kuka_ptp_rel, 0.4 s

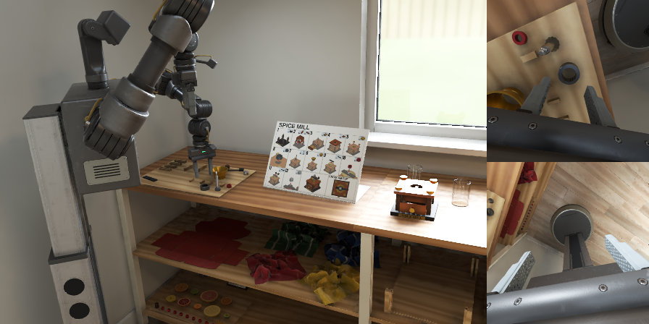R joints 142 7 -89 118 -66 48 -148, 316 -20 467, 0 0 -100, 0 -100 0, 110. L joints 96 60 -124 117 -63 -10 -114, 404 406 82, 0 0 -100, -98 -20 0, 54. Torso joints 823. Base. Camera 130 -1423 755, 23 92 -33, 96 -26 -6

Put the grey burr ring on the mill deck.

R: PTP_REL {A1 -0.93, A2 -0.01, A3 -0.12, A4 1.05, A5 0.45, A6 -1.27, A7 0.90}
L: PTP_REL {A1 -4.26, A2 -1.39, A3 -0.57, A4 -2.60, A5 3.58, A6 -2.35, A7 -1.54}
SET_torso({t1 8.0})
